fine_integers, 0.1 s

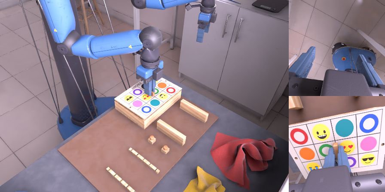R 411 -169 842, 1 -2 -100, -29 -96 1, 9. L 481 300 855, 0 0 -100, 0 -100 0, 94. Base. Camera 702 -821 1490, -31 65 -69, 90 43 0
41128,-16948,84170,30937,-4511,181,925,48064,30041,85504,31414,2,-8,9400,0,0,0

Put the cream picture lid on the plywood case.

41144,-16947,83842,30938,-4512,182,0,48066,30032,85508,31416,1,-5,9400,2,-6,4
